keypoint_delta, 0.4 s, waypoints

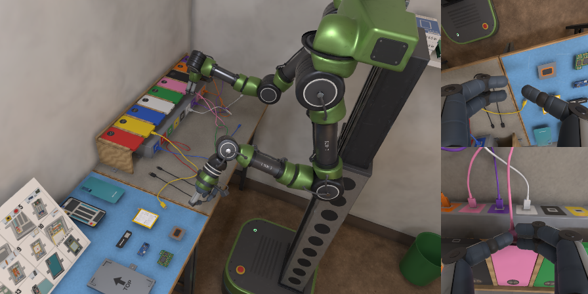R -60 935 1396, -17 98 9, -26 4 -96, 3, tips 0 -11 128, 12 9 131, -12 9 130. L 23 941 726, -8 100 2, -66 -3 -75, 18, tips 0 18 129, 12 -17 131, -12 -17 131. Base. Camera 1063, 6 68 73, 100 -9 0

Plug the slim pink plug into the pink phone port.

R507503499496498511490498492t500495500i500505500m500505500 L499500501502501503497501496t500500500i500501500m500500500 B500500500
